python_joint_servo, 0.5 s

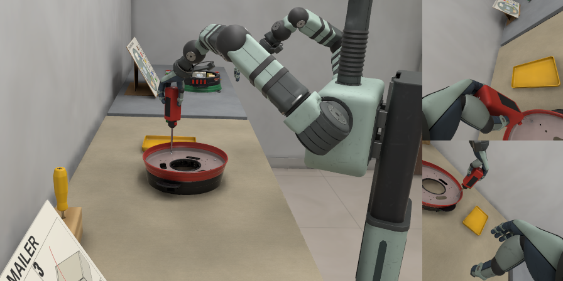R joints 151 67 69 119 80 -15 -50, 430 -287 278, 1 0 -100, 97 26 1, 70, tips 12 -2 104, 17 81 106, 3 81 105, -11 81 102. L joints 129 1 61 72 54 -13 -28, 597 -26 227, 1 0 -100, -97 26 -1, 37, tips 13 -12 104, 18 -61 105, 3 -63 105, -10 -57 102. Torso joints 678. Base. Camera -103 1272 611, 37 -87 -33, -91 -41 5
right.servo_j([2.640, 1.161, 1.205, 2.070, 1.398, -0.261, -0.876])
right.gripper.move(0.070)
right.move_thumb(0.012, -0.002, 0.104)
right.move_index(0.017, 0.081, 0.106)
right.move_middle(0.003, 0.081, 0.105)
right.move_ring(-0.011, 0.081, 0.102)
left.servo_j([2.244, 0.024, 1.062, 1.252, 0.936, -0.234, -0.483])
left.gripper.move(0.037)
left.move_thumb(0.013, -0.012, 0.104)
left.move_index(0.018, -0.061, 0.105)
left.move_middle(0.003, -0.063, 0.105)
left.move_ring(-0.010, -0.057, 0.102)
torso.move(0.678)
base.move(0.000, 0.000, 0.000)

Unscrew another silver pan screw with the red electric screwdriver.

right.servo_j([2.646, 1.165, 1.209, 2.077, 1.403, -0.264, -0.871])
right.move_thumb(0.013, -0.002, 0.104)
right.move_index(0.017, 0.081, 0.105)
right.move_middle(0.004, 0.082, 0.105)
left.servo_j([2.287, 0.043, 1.118, 1.289, 1.004, -0.247, -0.480])
left.gripper.move(0.022)
left.move_thumb(0.015, -0.043, 0.096)
left.move_index(0.017, -0.046, 0.101)
left.move_middle(0.003, -0.054, 0.103)
left.move_ring(-0.009, -0.054, 0.101)
